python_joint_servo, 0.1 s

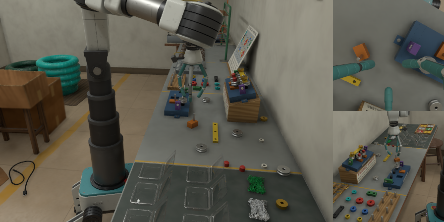R joints 77 47 -100 137 68 -83 22, 385 -108 107, 0 1 -100, 34 94 1, 56, tips 0 -34 200, 30 17 200, -30 17 199. Torso joints 397. Base. Camera 102 -1157 544, 15 89 -42, 99 -16 0
arm.servo_j([1.340, 0.821, -1.748, 2.400, 1.183, -1.456, 0.390])
arm.gripper.move(0.056)
arm.move_thumb(0.000, -0.034, 0.200)
arm.move_index(0.030, 0.017, 0.200)
arm.move_middle(-0.030, 0.017, 0.199)
torso.move(0.397)
base.move(0.000, 0.000, 0.000)

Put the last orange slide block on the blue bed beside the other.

arm.servo_j([1.340, 0.944, -1.803, 2.420, 1.137, -1.407, 0.030])
arm.gripper.move(0.057)
arm.move_index(0.031, 0.017, 0.199)
arm.move_middle(-0.029, 0.017, 0.199)
